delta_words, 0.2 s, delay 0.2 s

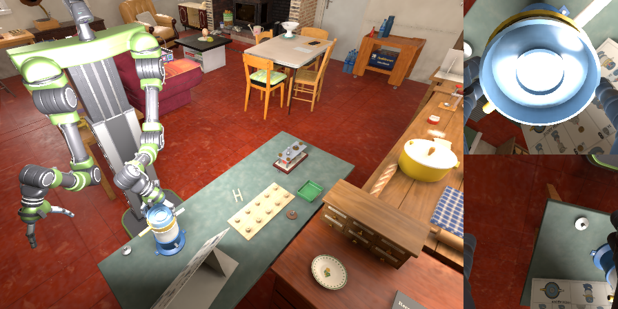R -718 809 512, 0 100 0, 44 0 90, 126, tips 0 -75 145, 12 74 147, -12 74 146. L -336 867 615, 0 100 0, 100 0 -5, 104, tips 0 61 146, 12 -60 147, -12 -60 147. Base. Camera 1875, -2 66 75, 100 3 0

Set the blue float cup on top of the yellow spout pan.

R right 0 close 1t500500500i500500500m500500500 L down 1 tipleft 1 close 3t500500500i500500500 B500500500
